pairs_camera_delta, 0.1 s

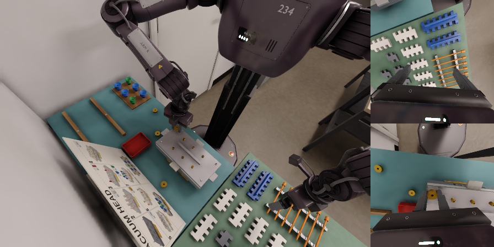R -37 19 749, -10 55 83, 83 50 -23, 24. L 331 245 548, -10 55 83, 92 -28 29, 110. Base. Camera 740, 9 -55 -83

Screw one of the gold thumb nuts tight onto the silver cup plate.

R: position x=+0 y=+0 z=+0 rotation rx=+0.1 ry=-0.1 rz=+0.0 grip=+11 | L: position x=+0 y=+0 z=+0
